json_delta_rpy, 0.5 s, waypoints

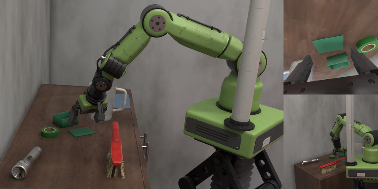R 478 269 56, 52 -14 -85, 26 97 0, 94. Camera -517 1204 602, 59 -75 -30, -76 -64 9

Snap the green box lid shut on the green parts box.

{"arm": {"position": {"x": 22.9, "y": -7.8, "z": -40.7}, "rotation": {"roll": -0.1, "pitch": 0.4, "yaw": -0.3}}}
